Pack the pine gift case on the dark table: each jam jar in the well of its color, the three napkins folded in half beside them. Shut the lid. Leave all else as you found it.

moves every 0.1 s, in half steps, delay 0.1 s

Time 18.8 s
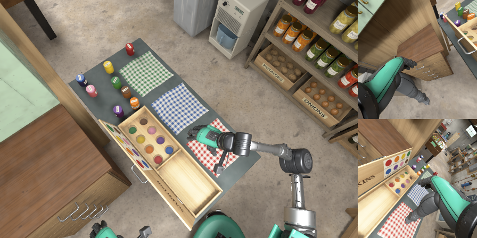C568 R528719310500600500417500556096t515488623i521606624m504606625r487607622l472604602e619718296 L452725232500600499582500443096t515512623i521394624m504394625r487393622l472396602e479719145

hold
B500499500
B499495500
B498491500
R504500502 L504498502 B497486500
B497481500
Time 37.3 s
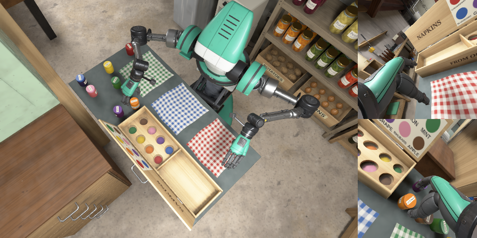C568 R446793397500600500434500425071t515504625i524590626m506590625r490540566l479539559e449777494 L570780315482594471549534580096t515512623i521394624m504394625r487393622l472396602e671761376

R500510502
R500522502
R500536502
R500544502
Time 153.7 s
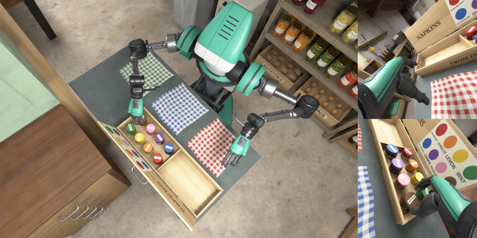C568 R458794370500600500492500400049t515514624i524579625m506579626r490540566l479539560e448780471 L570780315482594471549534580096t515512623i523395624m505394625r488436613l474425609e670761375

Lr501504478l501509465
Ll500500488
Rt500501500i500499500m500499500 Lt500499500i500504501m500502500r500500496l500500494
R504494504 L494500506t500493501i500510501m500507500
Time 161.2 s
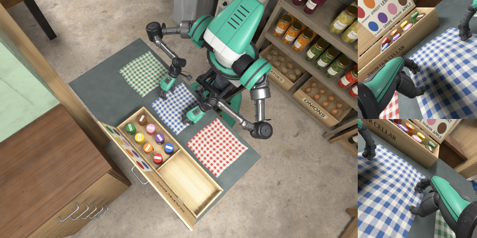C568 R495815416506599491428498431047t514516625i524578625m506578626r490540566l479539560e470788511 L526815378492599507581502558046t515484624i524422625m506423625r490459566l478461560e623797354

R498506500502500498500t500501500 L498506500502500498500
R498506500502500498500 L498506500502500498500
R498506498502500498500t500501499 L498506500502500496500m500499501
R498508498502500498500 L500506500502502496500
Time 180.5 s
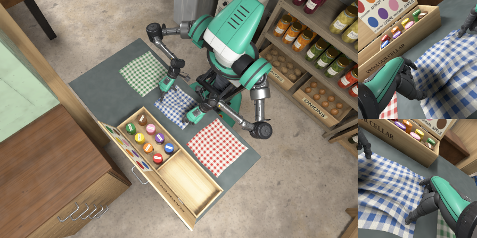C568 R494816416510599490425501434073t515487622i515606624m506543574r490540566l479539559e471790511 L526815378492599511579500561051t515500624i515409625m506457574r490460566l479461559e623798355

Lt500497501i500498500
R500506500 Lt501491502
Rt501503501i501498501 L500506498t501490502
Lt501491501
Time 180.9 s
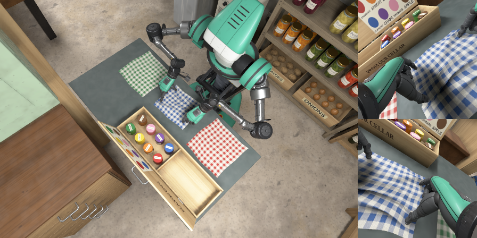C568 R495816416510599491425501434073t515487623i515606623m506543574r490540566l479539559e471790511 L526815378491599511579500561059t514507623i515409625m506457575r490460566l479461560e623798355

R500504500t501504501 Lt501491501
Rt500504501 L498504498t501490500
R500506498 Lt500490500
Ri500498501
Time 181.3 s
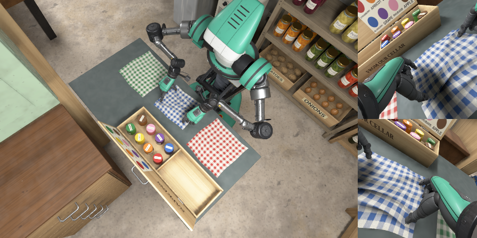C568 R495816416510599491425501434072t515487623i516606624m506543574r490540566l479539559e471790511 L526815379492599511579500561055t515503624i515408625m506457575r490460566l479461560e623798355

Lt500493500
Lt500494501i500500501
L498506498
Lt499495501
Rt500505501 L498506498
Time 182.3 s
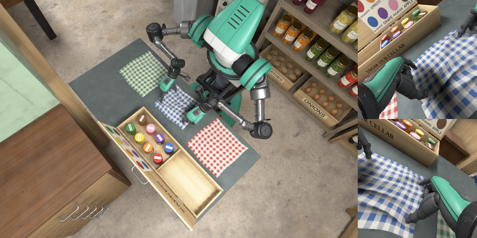C568 R495816416510599490425501434072t515488623i515606624m506543574r490540566l479539559e471790511 L526815378492599512579499561049t515497625i515408625m506457575r490460566l479461560e623798355

hold
R500504500
hold
Lt499498500
Rt500503500
Ri500497501
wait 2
Lt498498500
hold
Lt498499500
Li500500501
Rt499502501
hold
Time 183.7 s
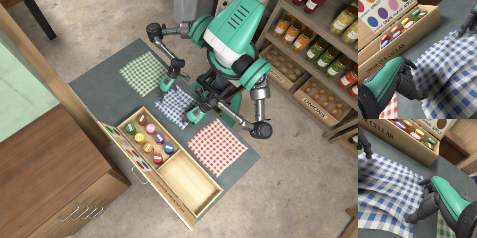C568 R495816416510599490425501434070t516490623i515606624m506543574r490540566l479539559e471790511 L526815378492599511579499561050t515497624i515408625m506457575r490460566l479461560e623798355

hold
hold
Li500499499
hold
Lt498499500
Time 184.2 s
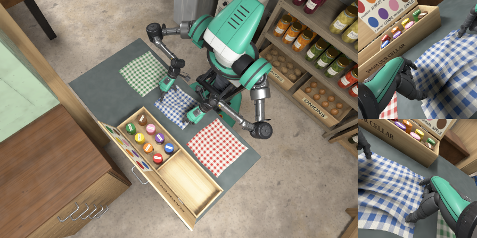C568 R495816416510599490425501434069t516490623i515605624m506543574r490540566l479539559e471790511 L526815378491599511579500561050t515498624i515409626m506457575r490460566l479461560e623798355

hold
Lt498500500
Ri501497501
Ri501496501
hold
Ri500496501
Rt498503500i500496501
Ri500495501
Ri500494502
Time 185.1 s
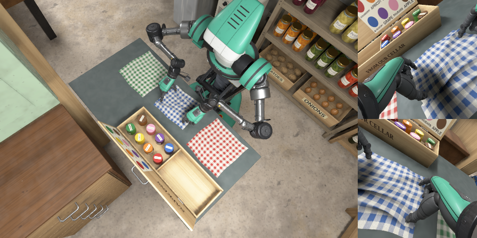C568 R495816416510599490425501434069t515490623i516604624m506543574r490540566l479539559e471790511 L526815378492599511579499561050t515498624i515408625m506457575r490460566l479461560e623798355

Ri500493502
Rt499501500i500492502
R500504500502500498500i500492502 L498504498500500498500
R498502500505498492500i500492502 L498500498505502492500
R498498500509498489500t500501500i500492502 L496498496511504487500
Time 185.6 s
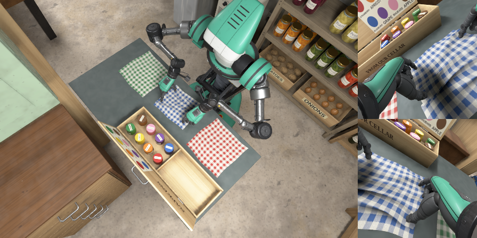C568 R494816416510599491425502434066t514492623i516602625m506543574r490540566l479539559e471790511 L526815378493599512579498561050t514498624i515409625m506457575r490460566l479461560e622798355

R498498498513498487500t501497501i500491502 L494498496513504485500t501500500
R496502498513498487500t501496500 L494500494511502485500
R496504496 L492504493509502489500
R494508496 L491506491
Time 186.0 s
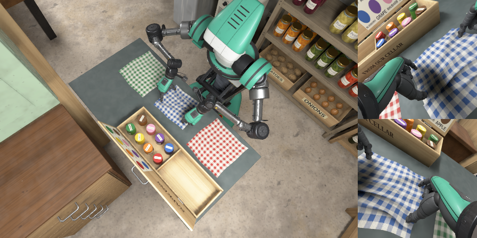C568 R494815415518598497427511433068t515489623i516599625m506543574r490540566l479539559e470789509 L525814377502598519580486559049t514498624i515410625m506457575r490460566l479461560e618797354

R492508493 L489506489i500496500
R493506491i500494501 L487506487i500494500
R491506491i500496501 L487504487i500491500
R491506491i500499500 L487504487i499489500
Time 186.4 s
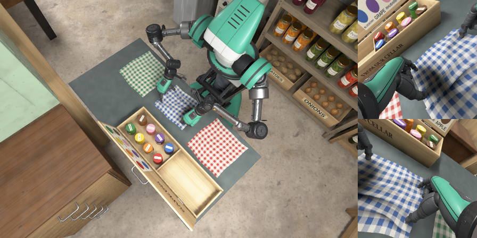C568 R492814414518598497427511433065t515488623i515593627m506543574r490540566l479539559e470789508 L524814376504598521580485558047t515498624i515415626m506457575r490460566l479461560e616797354

R491506491 L487504487i499489499
R491506491i500504499 L487506487i499490498
R491504489i500507499 L487506487i500491498
R491504489i500510498 L487504487i500491498
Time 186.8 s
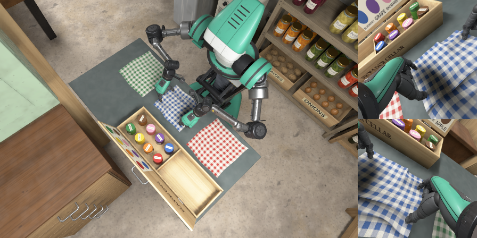C568 R491814413518598498427512433062t515488623i516587627m506543574r490540566l479539559e470789507 L521813374504598521580485558049t515498624i515410626m506457575r490460566l479461560e614797354

R489504489i500510498 L487504487
R489504489i500510498 L487504487
R491502489i500509498 L487502487
R491502491i500507499 L487502489
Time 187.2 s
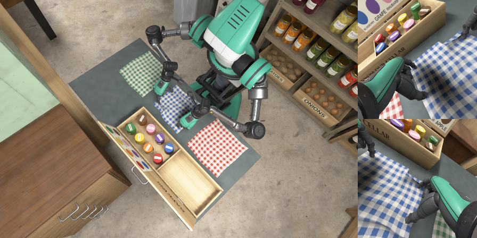C568 R489814411518598498427512433065t515488623i516593626m506543574r490540566l479539559e470789505 L519813372504598521580485558051t514498624i515406625m506457575r490460566l479461560e612797354

R491502491 L487502489i499497499
R491502491i500502500 L489504489i499498500
R491504491 L489504489i500499500
R491504491i500501500 L491504489i500499500
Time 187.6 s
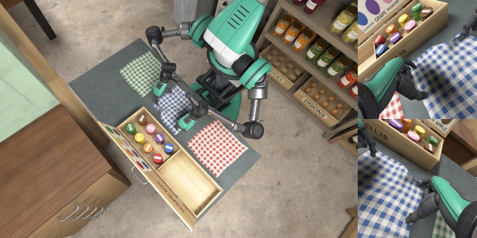C568 R487814409519598498427513433067t515488623i516597626m506543574r490540566l479539559e470789504 L517814369504598521580484558052t514498624i515405625m506457575r490460566l479461560e610797354

Ri500502500 L493504491
Li500498499
hold
Ri500504499
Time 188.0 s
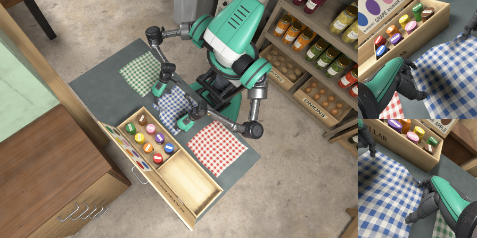C568 R486814408518598498427512433066t515488623i516594627m506543574r490540566l479539559e470789504 L516814368504598521580485558050t515498624i515408625m506457575r490460566l479461560e610797354

Ri500505498 Li499497500
Ri500506498
Ri500506498
Rt500511502i499496501 L500502500t501495500i500506500
R498502498t500517501i500490500 Lt500489500i500511500
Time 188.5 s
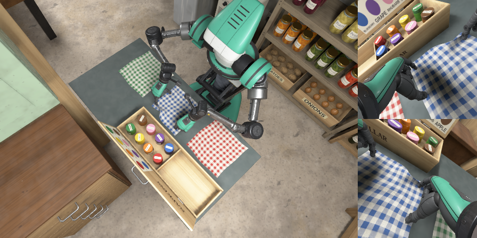C568 R486814408518598498427512433067t515488623i516596625m506543574r490540566l479539559e470789504 L515814368504598521580485558050t515498624i515409625m506457575r490460566l479461560e610797354

R498500500t500516501i500488500 L500498498t500489500i500512500
R500498502t500512500 L500494500t500489500i500512500
R502494502t500511500i500490500 L502488502t500490500i500512500
R502488500t500513500i500488500 L502486502498498500500t500491500i500510500
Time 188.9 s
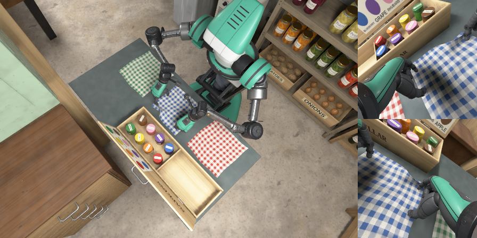C568 R486814408519598498427513433046t515504624i515587626m506543574r490540566l479539559e470789503 L515814368504598521580484558035t515488624i515418625m506457575r490460566l479461560e609797354

R502488500t500511500i500488500 L504488504498498502500t500493500i500505500
R504488502498498500500t500510500i500493500 L505492508498498504500t500498500i500504500
R506490502498498502500t500508500i500495500 L509496511498496504500t500501500i500501500
R508494505498498504500t500503500i500493499m500500499r500500499 L513498513496496504500t501494499i501509499m500499499r500500499l500500499
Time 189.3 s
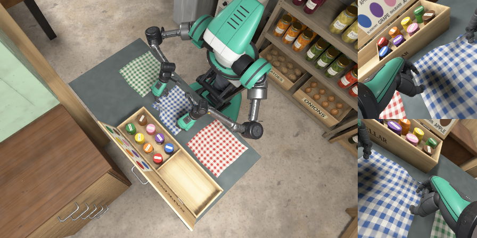C568 R486812408519598498427513433025t515518624i516573626m506543574r490540566l479539559e470788503 L516811369503598520579486559020t515478625i515428625m506457574r490460566l479461560e609796354

R510498507496498504500t500499500i500498500m499500500r499500500 L515500515496496506500t500498500i500501500m500499500r500500501l501500500
R510500507496496504500t500501500i500498500m499500500 L515500517496496506500t501492499i501507499m500500499r500500499l500500499
R510502507496496506500t501512498i501490498m500500499r500500499l500500499 L515502517494496506500t500501500i499497500m500500501r500500501l500500501
R510502507496496506500t500502500i499500500m501500500r501500500l500500501 L515502517494494506500
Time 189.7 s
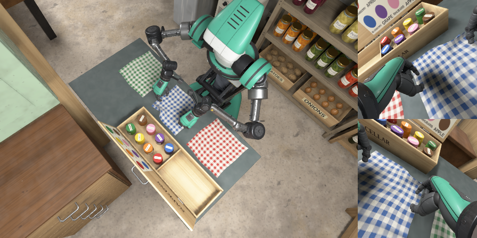C568 R488811409516599496428509431020t515521624i516569625m506543574r490540566l479539559e470788505 L519811372498599517578491562015t515475624i516432625m506456574r490460566l479461559e612797354

R510502507496498504500i499502500l500500501 L513502515496494506500
R508502505496498504500t499495501m500500501r500500501l500500501 L513500515496496506500
R506506504496498504500 L511504513496496506500
R506510504 L509506511
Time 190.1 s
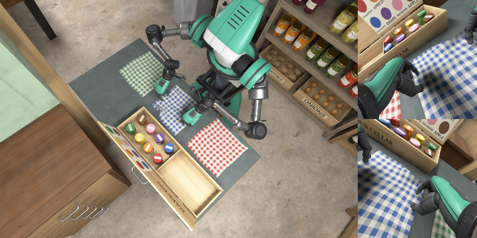C568 R490812410513599493429504429017t515524624i515569625m507543574r491540566l479539560e470789507 L521811375493599512576497565017t515476624i515430625m506456575r490460566l478461560e615798354

R504512502 L508510507498498502500
R500510500 L504512504
R500508500 L502512502
R500506500 L500510502
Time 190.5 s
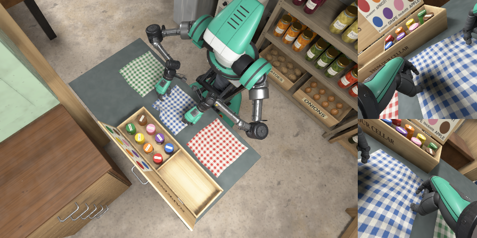C568 R490814411512599492430503429018t515523625i515569625m506543574r490540566l478539560e470790508 L523813376491599510575500567018t515476624i515430625m506456575r490460566l478461560e617799355

R500504500 L500506500
R500504500 L500504500
hold
hold
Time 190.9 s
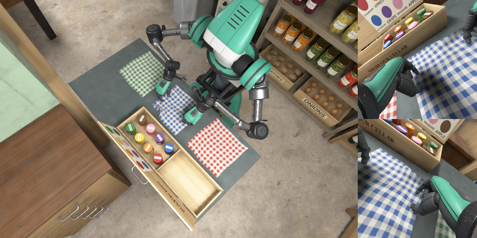C568 R490815411512599492430503429018t515523625i515569625m506543574r490540566l478539560e471790509 L523814376491599510575500567018t515476624i515430625m506456575r490460566l478461560e618799355

hold
L500502500
R500504500 L500504500
R500506500 L500506500
R502508502 L502506500
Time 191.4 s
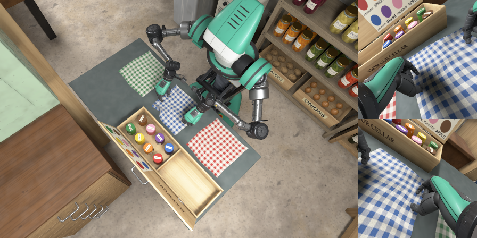C568 R490815411512599492430502429018t515523625i515569625m506543574r490540566l478539560e471790509 L523815376491599510575500566018t515476624i515430625m506456575r490460566l478461560e618799355

L500508500
R500508500 L500506500
Lt500501501
hold
Rt500501500i500501501 L500508500
hold
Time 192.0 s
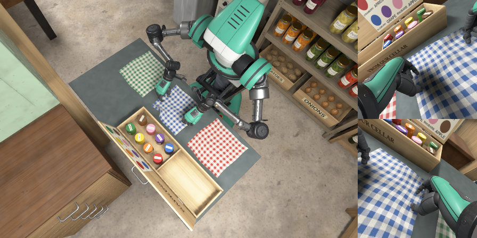C568 R490815411512599491430502429018t515523625i515569625m506543574r490540566l478539560e471790509 L523815377491599510575500566017t515475624i515430625m506456575r490460566l478461560e618800355

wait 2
Lt500502500
R500508500502500500500
R500508500500500500500 L498506500500500498500t500503500
L498506500502500498500
R500508500i500502500 L500506500
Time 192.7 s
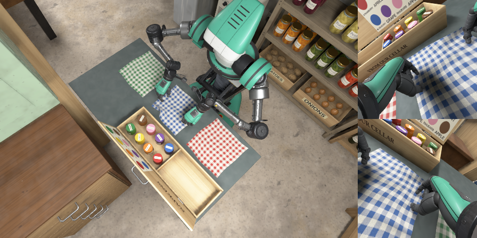C568 R490815411511599490430501429017t515524625i515569626m506543574r490540566l478539560e471790509 L523815377492599511575499567018t515476624i515430625m506456575r490460566l478461560e618800355

Lt500502501
L500506500
R500506500i499502500
Li500499501
Rt500499500
hold
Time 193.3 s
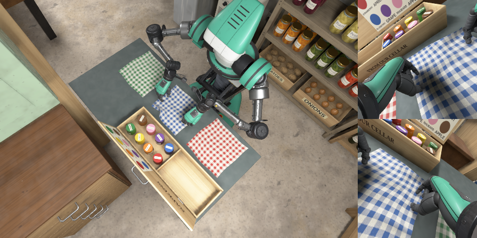C568 R490815411511599491430501429017t515524624i515570625m506543574r490540566l478539560e471790509 L523815376491599511575499567018t515476625i515431626m506456575r490460566l478461560e618800355

hold
Rt500505500i500496500 Lt500494500i500505500
Ri500495500 Li500506500
R500508500 Lt500493500
Rt500507500i500493500 Lt500493499i500503499
R500508500t500502499 Lt500494499
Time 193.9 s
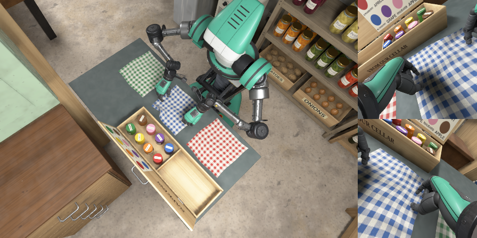C568 R490815411511599491430501429016t515525625i515569626m506543574r490540566l478539560e471790509 L523815376491599511575499567014t515473625i515432626m506457575r490460566l478461560e618800355

Rt501506499i501494499 Lt500494499
R500508500502500500500t501514496i502484496m500500498r500500498l501500498
Rt502521494i504478493m500500497r500500497l501500497 Li500501500
Rt502520493i504477492m500500497 Lt500497500
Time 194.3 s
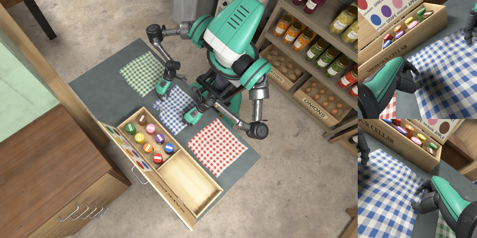C568 R490815410510599490430501429008t515531624i515566626m506543574r490540566l479539560e471790509 L522815376491599511575500567006t515465624i515432625m506456575r490460566l478461560e618800355

R500496500500500500500t499495503i498508502m500500502r500500501l500500501 L500500500500500500500
R498494498t499493503
Rt499495503i498511503 Lt500497501
Rt499502501i499504501
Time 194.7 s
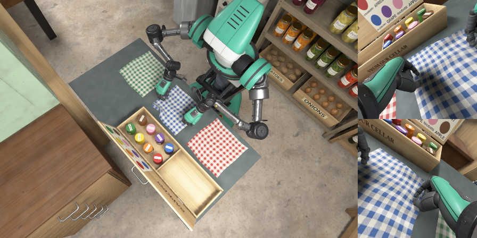C568 R490815410511599491430501429000t515538623i516560625m506543574r490540565l479539559e471791509 L522815376491599511575500567003t516463624i515433626m506456575r490460566l478461560e618800355

Rt500504500 Lt500496500
Rt500505500 Lt500493500
Rt500505500
Rt500502500i500499500 Li500502500
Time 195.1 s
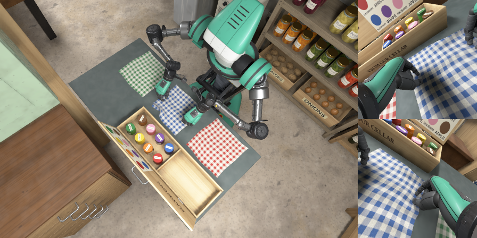C568 R490815410511599491430501429000t515540624i515563626m506543575r490540566l479539559e471790509 L522815376491599511575500567000t516460625i515433626m506456575r490460566l478461560e618800355

R500496502t500488500i500502500 L500498500t500515498
R502490504t500479500i500509500 L502490502t500525497i500496500
R504488504i500510500 L502488504500502498500t499525497i499494500
R502492502t500489500i500507500 L502490502t499513499
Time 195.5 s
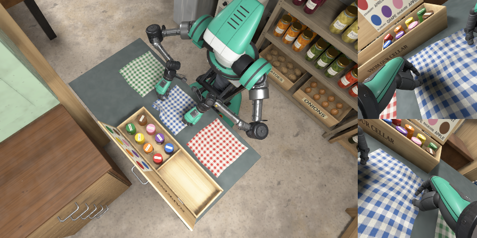C568 R490815411511599491430501429007t515533625i515565626m506543575r490540566l479539559e471790509 L523814376491599511575499567007t516467625i515434626m506456575r490460566l478461560e618799355

R500496500 L502494500500500500500t500502501i500497500
Lt500498501
R500498500 L500500500
hold
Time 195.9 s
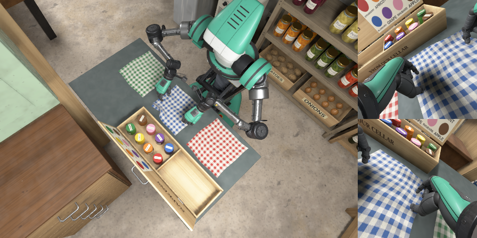C568 R490814411511599491430501429021t515522624i515572626m506543575r490540566l479539559e470790509 L523813377492599511575499566022t515479624i515428626m506456575r490460566l478461560e617799355

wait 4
R500502500 L500502500
R500504500 L500504500
R500506500 L500506500
R500506500 L500506500
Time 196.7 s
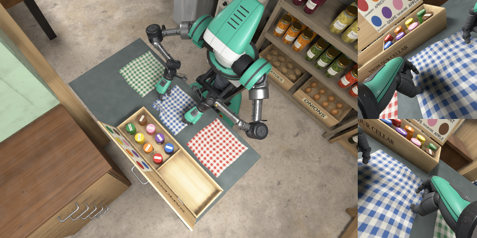C568 R490814411511599491430501429021t515521625i515572626m506543575r490540566l479539559e471790509 L523813377492599511575499566021t515479624i515428626m506456575r490460566l478461560e617799355

R500506500 L502506502
hold
L500500500
hold
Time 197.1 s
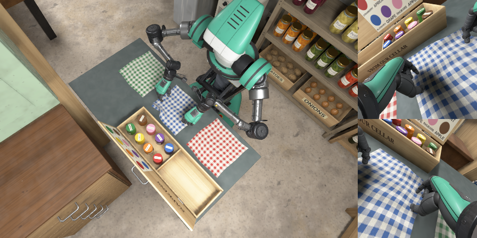C568 R490815411511599491430501429021t515521625i515572626m506543575r490540566l479539559e471790509 L523814377492599511575499566021t515479624i515428626m506456575r490460566l478461560e618799355

hold
L500502502
R502504500 L500504502
R502506500 L502506500
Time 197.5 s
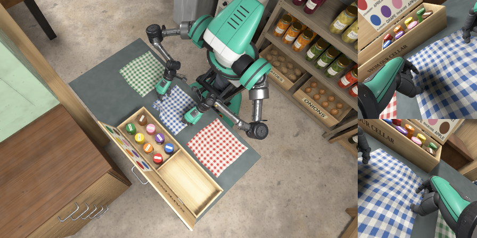C568 R490815411511599491430501429021t515521625i515572626m506543575r490540566l479539559e471790509 L523815377492599511575499566021t515479624i515428626m506456575r490460566l478461560e618800355

R502506500 L502506500
R500508502 L500508500
hold
L500506500i499500500
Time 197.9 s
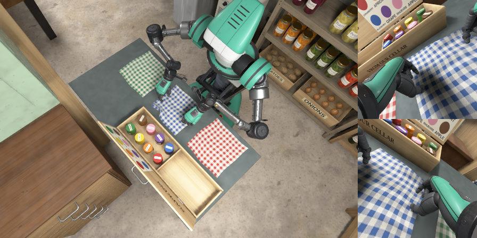C568 R490815411510599490430500429021t515522624i515573626m506543575r490540566l479539559e471791509 L523815377491599511575500566021t515479624i516428626m506456575r490460566l478461560e618800355

R500506500i499499500
hold
L502508500
Lt500500501
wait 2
Ri500498499 L500508498
Ri500497499 Lt500499500i499502499
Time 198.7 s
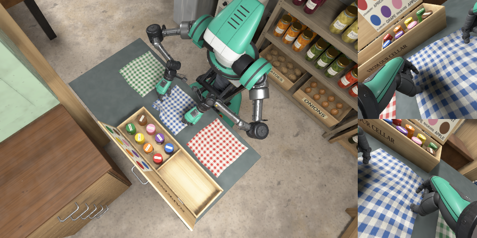C568 R490815411510599490430500429021t515522624i515573626m506543574r490540566l479539559e471791509 L523815377491599511575500566021t515478625i515427626m506456575r490460566l478461560e618800355

Rt500505500i500494500 Lt500494500i500506500
Ri500496500
hold
Rt500506500i500494500 Lt500498499i500507499
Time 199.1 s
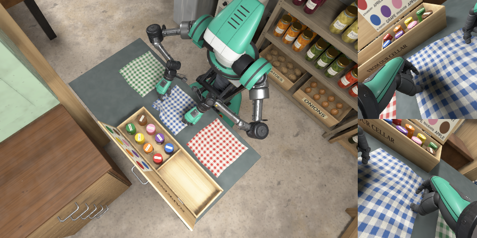C568 R490815411511599491430501429018t515523625i515570626m506543574r490540566l479539559e471791509 L523815377491599511575499566019t515477625i515429626m506457575r490460566l478461560e618800355

Li501508499
Rt500506499i500496500
R498508498t500508499i501494499 Lt500493499i501506499m500500499r500500499l501500499
Ri501493500 Lt501486497i502513496m500500497r500500497l501500498
